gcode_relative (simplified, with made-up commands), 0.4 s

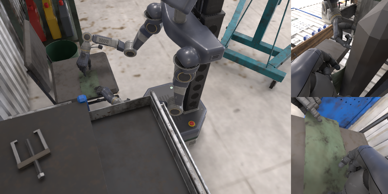R 531 -304 514, 0 0 -100, 59 81 0, 35, tips 15 12 124, 15 81 125, 6 43 74, -10 40 66, -22 39 59. L 509 -109 480, 74 -49 -45, -1 67 -74, 40, tips 15 -9 125, 15 -84 125, 6 -44 74, -10 -40 66, -22 -39 59. Camera 544 932 1664, -21 -60 -77, -94 33 0

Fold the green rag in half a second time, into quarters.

T1 G91 G1 X-0.1 Y1.4 Z-18.6
T2 G91 G1 X0.0 Y0.0 Z0.0 A0.0 B0.0 C0.0 S40.4
